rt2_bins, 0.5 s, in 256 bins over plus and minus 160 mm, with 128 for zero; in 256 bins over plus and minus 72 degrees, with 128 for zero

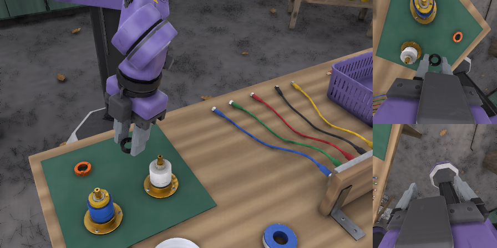R 458 93 264, 0 0 -100, 0 -100 0, 94. L 663 389 87, 5 -18 -98, -37 -92 15, 31. Camera 1063 600 506, -74 -19 -65, -27 96 3

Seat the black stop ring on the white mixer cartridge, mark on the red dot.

0 128 128 128 128 128 128 0 135 159 142 141 124 205 255
